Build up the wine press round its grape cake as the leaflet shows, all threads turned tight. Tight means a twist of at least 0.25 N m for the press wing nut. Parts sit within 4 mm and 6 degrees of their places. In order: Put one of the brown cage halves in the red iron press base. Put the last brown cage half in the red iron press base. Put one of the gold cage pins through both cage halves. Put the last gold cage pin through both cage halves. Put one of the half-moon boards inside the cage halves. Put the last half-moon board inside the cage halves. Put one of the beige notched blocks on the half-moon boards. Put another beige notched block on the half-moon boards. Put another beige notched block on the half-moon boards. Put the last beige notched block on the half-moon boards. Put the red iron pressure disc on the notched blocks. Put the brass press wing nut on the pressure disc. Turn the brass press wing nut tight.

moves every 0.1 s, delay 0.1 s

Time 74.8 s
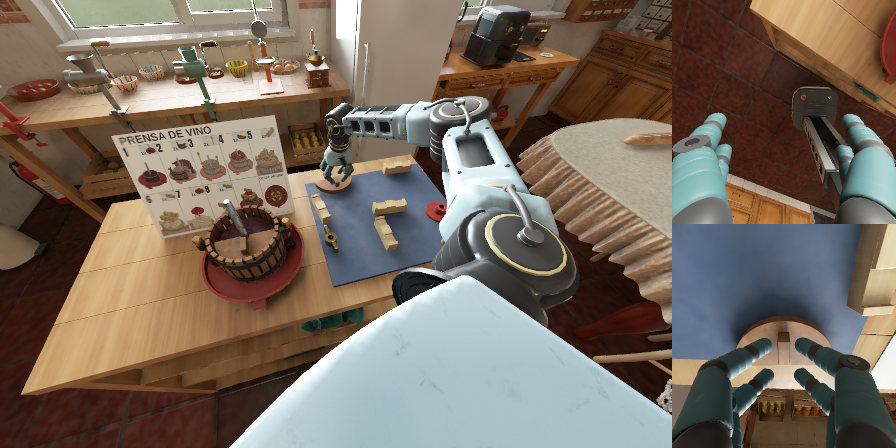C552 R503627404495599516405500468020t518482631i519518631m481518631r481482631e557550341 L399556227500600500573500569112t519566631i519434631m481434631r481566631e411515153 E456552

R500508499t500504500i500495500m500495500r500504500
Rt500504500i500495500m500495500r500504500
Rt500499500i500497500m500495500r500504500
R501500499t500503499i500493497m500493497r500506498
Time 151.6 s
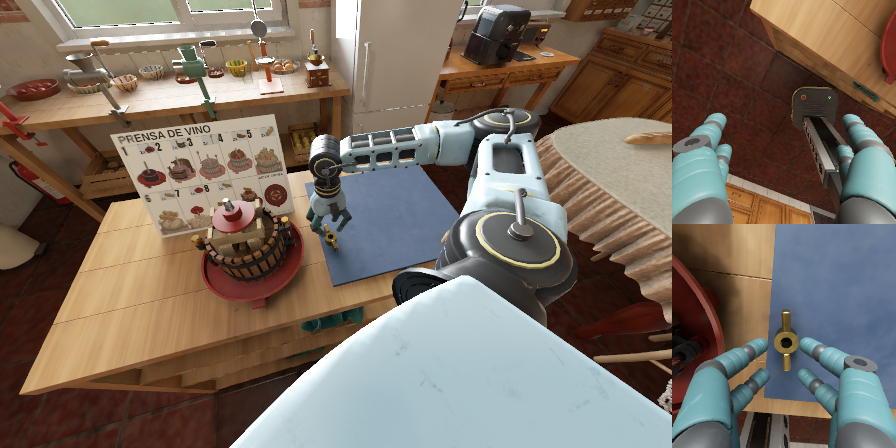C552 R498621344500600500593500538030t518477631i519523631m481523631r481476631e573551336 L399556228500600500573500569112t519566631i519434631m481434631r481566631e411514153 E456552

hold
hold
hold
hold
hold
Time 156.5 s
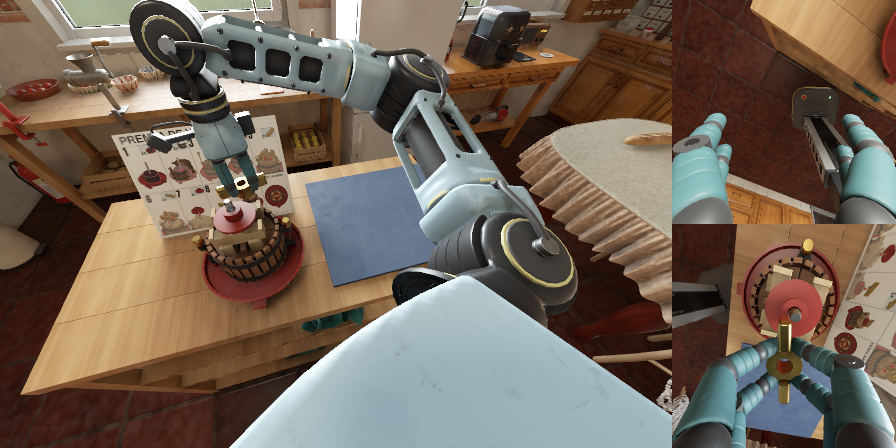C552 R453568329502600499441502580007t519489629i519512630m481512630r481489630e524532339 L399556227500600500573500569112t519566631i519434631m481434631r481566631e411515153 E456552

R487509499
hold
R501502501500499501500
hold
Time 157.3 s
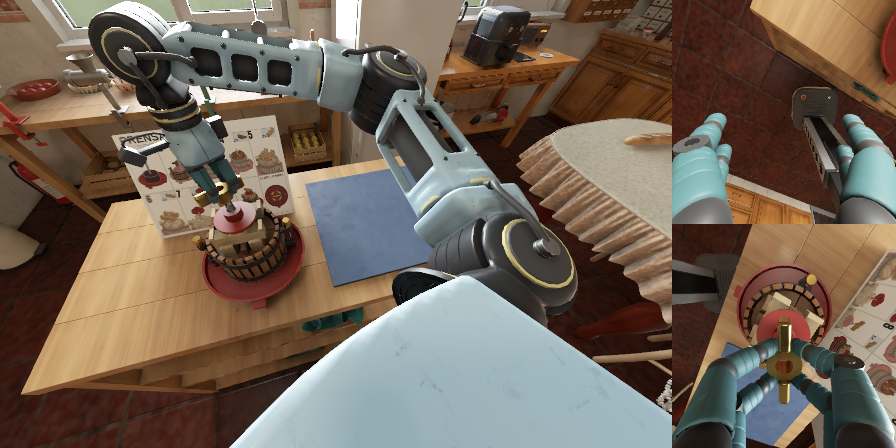C552 R447571328501600499430501572007t519489629i519512630m481512630r481489630e521532338 L399557227500600500573500569112t519566631i519434631m481434631r481566631e411515153 E456552

R503499500
hold
hold
hold
R503502499
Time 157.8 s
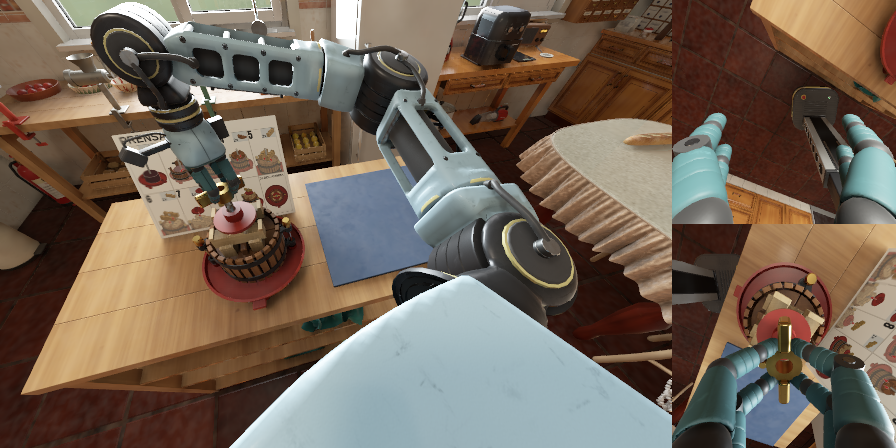C552 R448571328501600499430501572007t519489629i519512630m481512630r481489630e522532338 L399556227500600500573500569112t519566631i519434631m481434631r481566631e411515153 E456552

R503505499
R503507499
R502507499
R501507499
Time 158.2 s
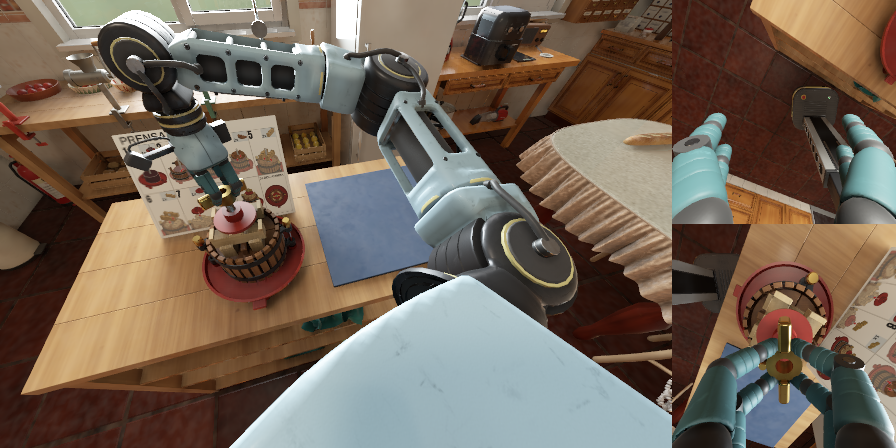C552 R448573328500600499430501572007t519489629i519512630m481512630r481489630e522533339 L399556227500600500573500569112t519566631i519434631m481434631r481566631e411515153 E456552

R501507499
hold
R502502499
hold
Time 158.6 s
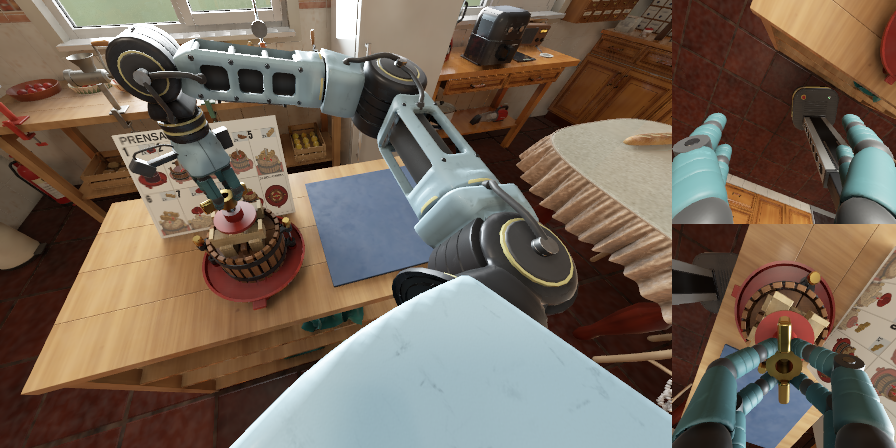C552 R448575328501600500430501572007t519489629i519512630m481511630r481489630e522534339 L399557227500600500573500569112t519566631i519434631m481434631r481566631e411515153 E456552

hold
R502500500500522500500
R502500500500545500500
R502500500500561500500
R501500499500566500500
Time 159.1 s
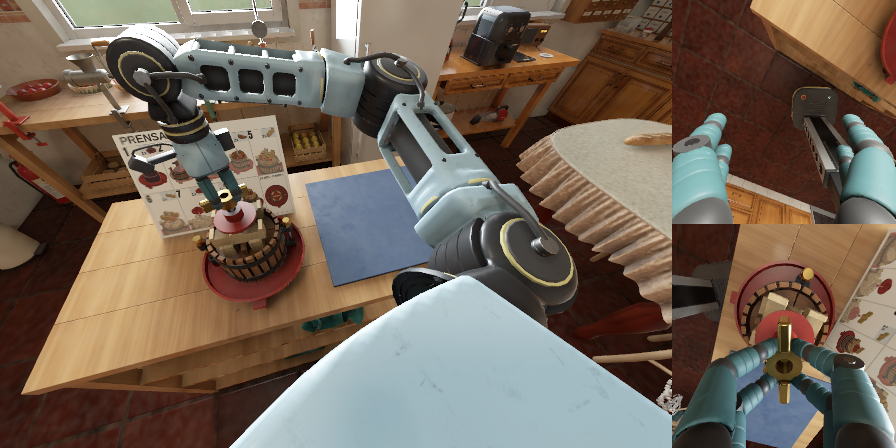C552 R448575328501600499455501589007t519489629i519512630m481511630r481489630e523534339 L399557227500600500573500569112t519566631i519434631m481434631r481566631e411515153 E456552

R501500499500567500500
R501500499500568500500e501494499
R501500500500568500500
R501500500501568500500
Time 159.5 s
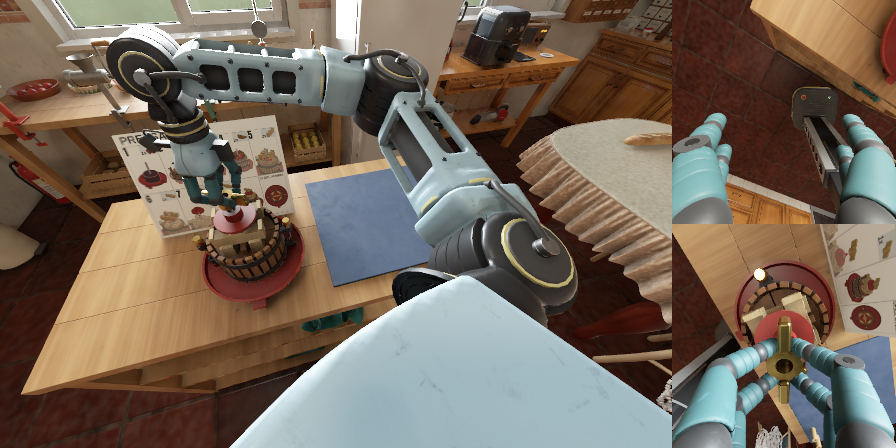C552 R448576328500600499532501595007t519489629i519512630m481511630r481489630e523532339 L399557227500600500573500569112t519566631i519434631m481434631r481566631e411515153 E456552

R501500500501568500500
R501500500500568500500
R501500500500568500500t499518491i501471482m501471482r501530481
R501500500500568500500e501493498
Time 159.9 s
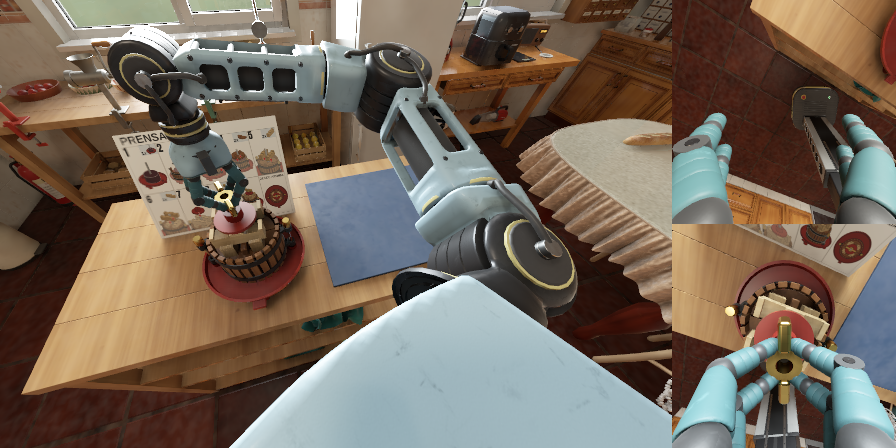C552 R448576328500600499591500542007t519489629i519512630m481512630r481489630e523531339 L399557227500600500573500569112t519566631i519434631m481434631r481566631e411515153 E456552

R501500500500567500500
R501500500500567500500
R501500500500568500500
R501500500500564500500
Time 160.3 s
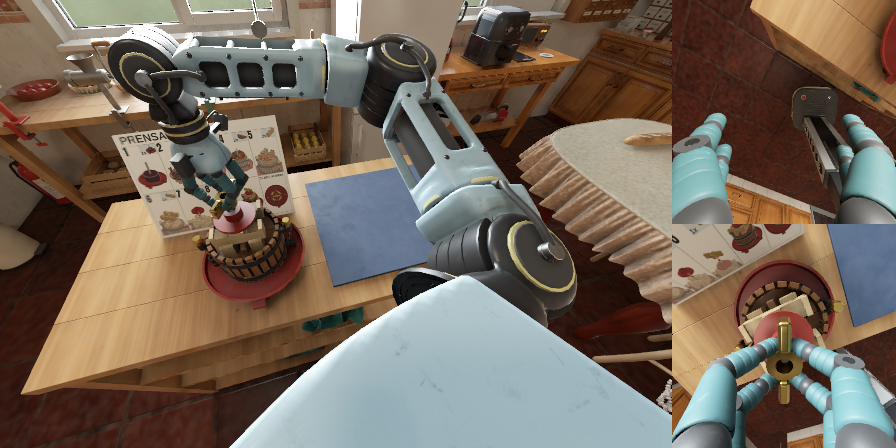C552 R447576328500600500593500464007t519489629i519512629m481512630r481489630e523528338 L399556227500600500573500569112t519566631i519434631m481434631r481566631e411515153 E456552

R501500500500546500500
hold
hold
hold
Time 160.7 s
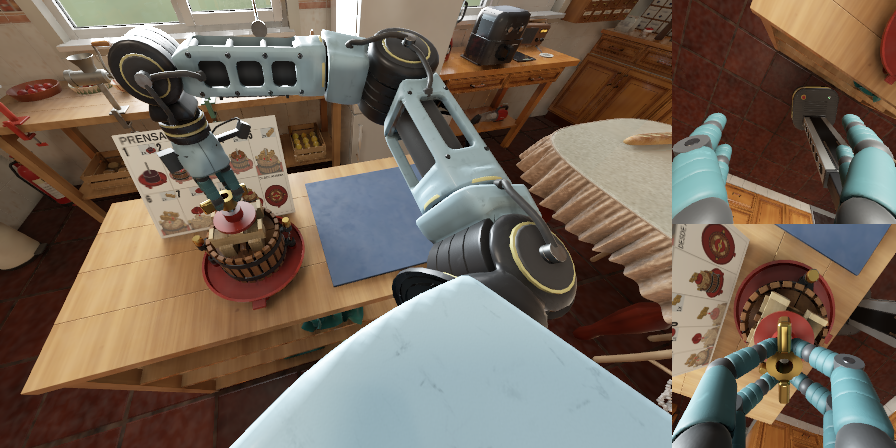C552 R447576328499600500565500424007t519489629i519512629m481512630r481489630e524528338 L399556227500600500573500569112t519566631i519434631m481434631r481566631e411515153 E456552

hold
Rt499514494i501477488m501477488r501523487
Rt500505498i500492497m500492497r500508497
Rt500499500i500501500m500501500r500499500
Rt500497500i500503500m500503500r500497500
Rt500495500i500504500m500505500r500495500
Rt499490501i500509501m500509501r500489501
Rt499488501i500511501m500511501r500488501
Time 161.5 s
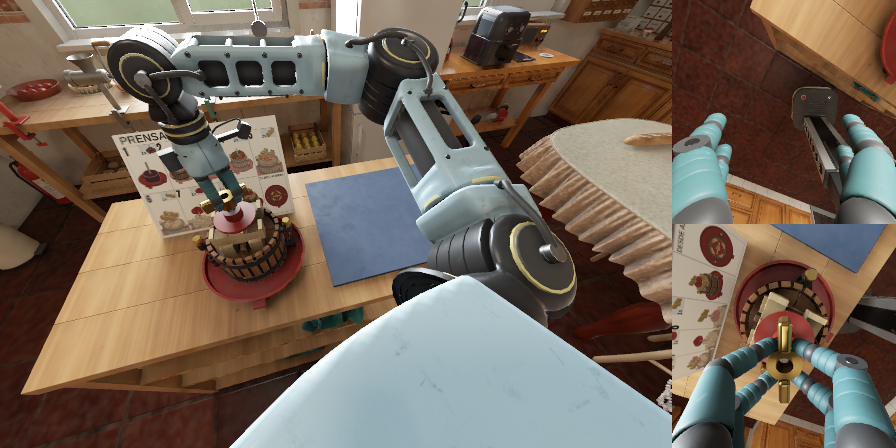C552 R447576328500600500565500424014t520485629i519515630m481515630r481485630e524528338 L399556227500600500573500569112t519566631i519434631m481434631r481566631e411515153 E456552

Rt499492501i500512501m500512501
Rt500497501i500505501m500506501r500497501
R502494500i500500501m500501500
R502487500t500501500i500498500m500498500r500501500
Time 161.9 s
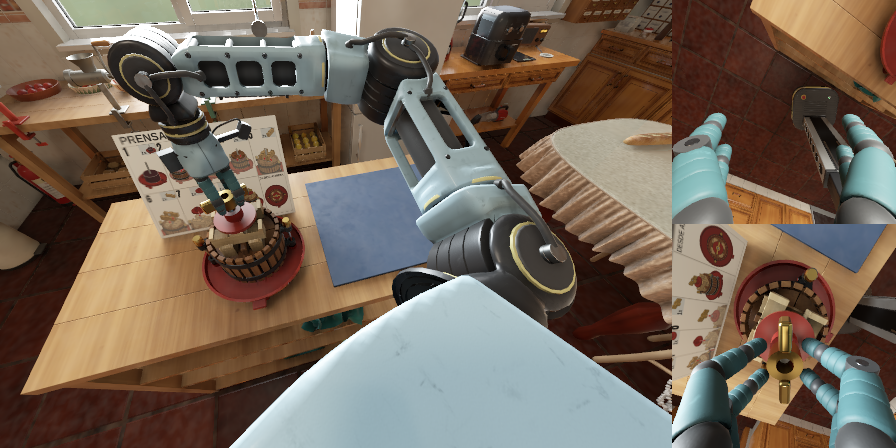C552 R448576328500600500565500424034t519476631i519526631m481526631r481475631e524528338 L399556227500600500573500569112t519566631i519434631m481434631r481566631e411515153 E456552

R499481503496500505500t500511500i500489500m500488500r500512500
R493479508488500514500t500512500i500487500r500513500
R489483513480500524500t500511500i500488500m500488500r500512500e528514511
R486488517474500530500t500503499i500494498m500495498r500505498
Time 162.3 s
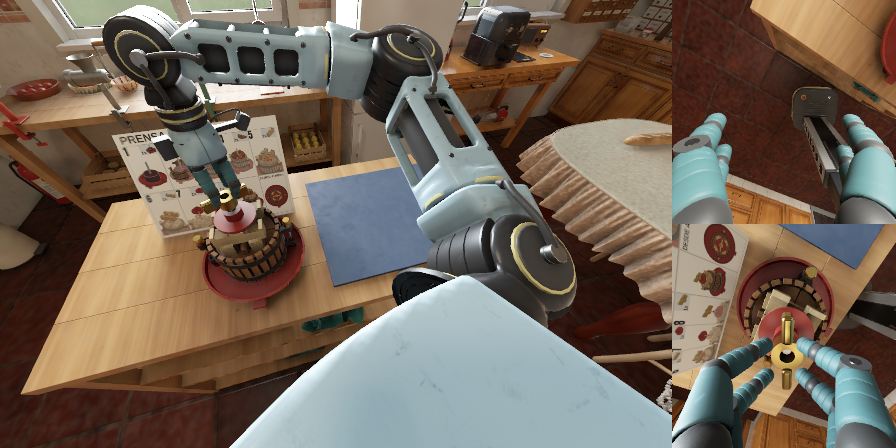C552 R446570329491599492565500424016t519486631i519518632m481516631r481485632e528529339 L399557227500600500573500569112t519566631i519434631m481434631r481566631e411515153 E456552

R487498518476500529500t500506498i500488496m500490497r500510496
R491510514482501522500t500507497i500489495m500490496r500511495
R503515509489501513500t500501501i500499501m500499501r500500501
R519512506t500503499i500495498m500494498r500506498
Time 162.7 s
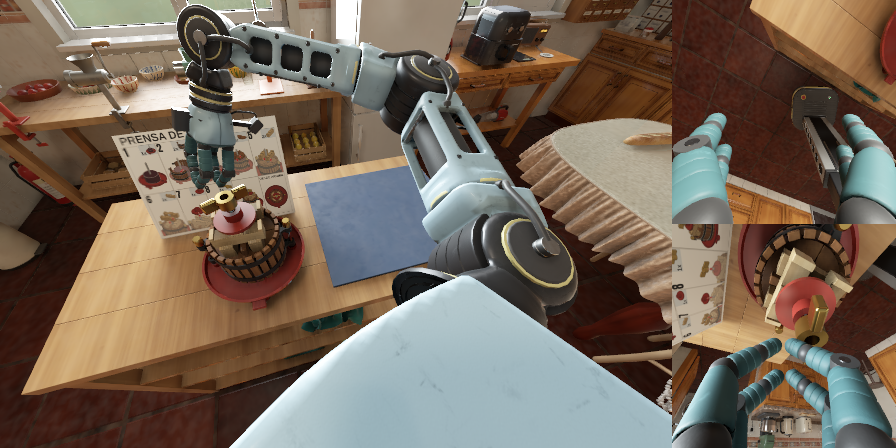C552 R441570334463587468565500424000t519492629i519506628m481508629r481494628e537538342 L399557227500600500573500569112t519566631i519434631m481434631r481566631e411515153 E456552

R532506500t500497501i500505502m500504502r500496502
R538502490500500501500t500498501i500503502m500502502
R535501478i500505503
R525501467i500504502
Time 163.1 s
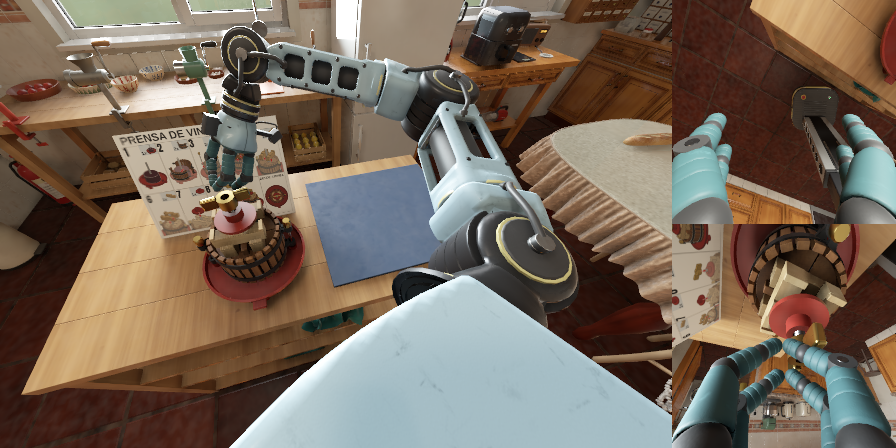C552 R450572333459585467564501423001t519490631i519508630m481510631r481491630e550540342 L399557227500600500573500569112t519566631i519434631m481434631r481566631e411515153 E456552

R510500461i500504502
R494500459
R479500465
R468500475i500503501e465492501
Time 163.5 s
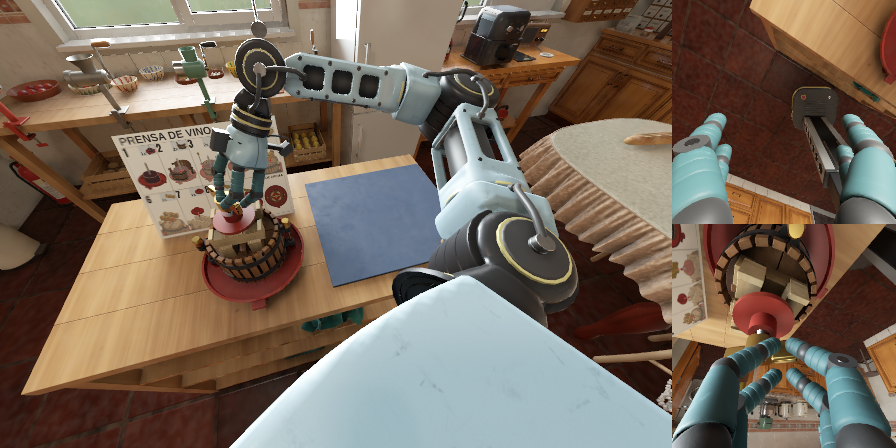C552 R453573321459585467564501423004t519490631i519510631m481510631r481490631e549540342 L399557227500600500573500569112t519566631i519434631m481434631r481566631e411515153 E456552

R461501489i500501500
R459501504i500499499
R464502518t499496502
R474501530t499496502
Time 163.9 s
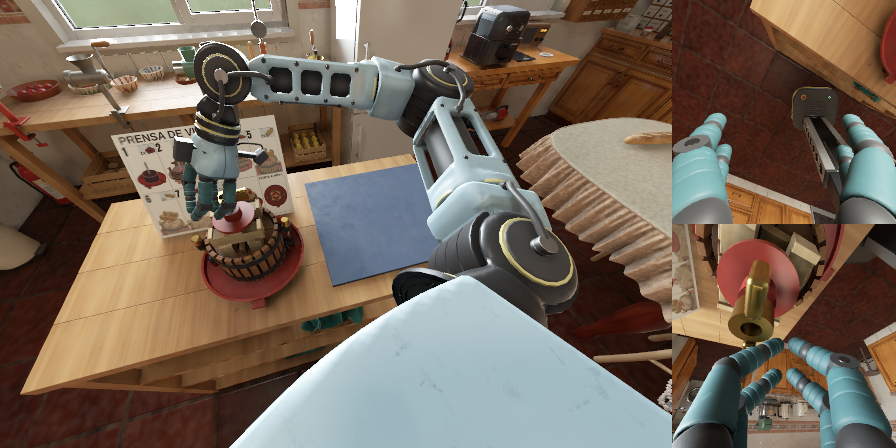C552 R442572317460585466564500423003t519492630i519511632m481510631r481490631e539537343 L398556228500600500573500569112t519566631i519434631m481434631r481566631e411514154 E456552

R490501538
R506500540t500497501
R520500535
R533501527t500500499
